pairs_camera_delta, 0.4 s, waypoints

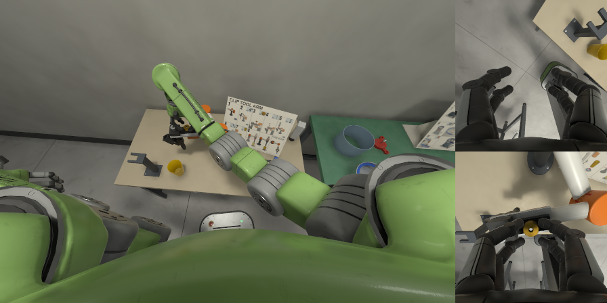R -195 -122 708, -1 46 89, 100 7 -3, 23, tips 19 -19 147, 18 19 146, -18 20 146, -18 -20 147. L -632 140 529, 0 45 89, 85 -46 24, 65, tips 18 40 146, 18 -40 146, -18 -40 146, -18 40 146. Base. Camera 1655, 0 -45 -89

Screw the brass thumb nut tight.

R: position x=-1 y=+7 z=+12 rotation rx=+0.0 ry=+0.1 rz=+0.3 grip=-10 thumb thumb_x=+0 thumb_y=+5 thumb_z=+0 index index_x=+0 index_y=-5 index_z=+0 middle middle_x=+0 middle_y=-4 middle_z=+0 ring ring_x=+0 ring_y=+5 ring_z=+0 | L: position x=+0 y=+0 z=+0 rotation rx=+0.1 ry=-0.1 rz=+0.1 grip=+1 thumb thumb_x=+0 thumb_y=+0 thumb_z=+0 index index_x=+0 index_y=+0 index_z=+0 middle middle_x=+0 middle_y=-1 middle_z=+0 ring ring_x=+0 ring_y=+1 ring_z=+0 | base forward=+0 left=+0 turn_left=+0.0
